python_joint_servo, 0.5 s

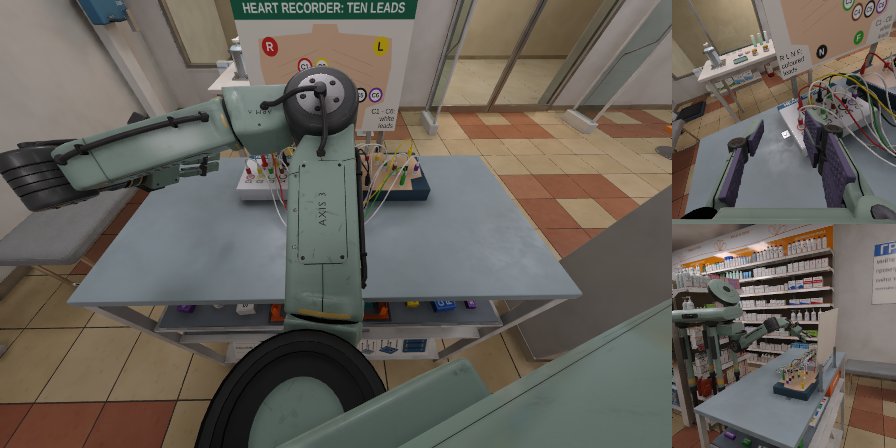R joints 28 117 -87 116 59 -115 -52, 754 103 1054, 73 -54 -43, -66 -72 -21, 51. Torso joints 617. Base. Camera 228 -27 1343, 60 -23 -76, -36 -93 0
arm.servo_j([0.493, 2.036, -1.514, 2.032, 1.029, -2.014, -0.912])
arm.gripper.move(0.051)
torso.move(0.617)
base.move(0.000, 0.000, 0.000)

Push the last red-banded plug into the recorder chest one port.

arm.servo_j([0.471, 2.024, -1.401, 1.936, 1.139, -2.008, -0.862])
arm.gripper.move(0.072)
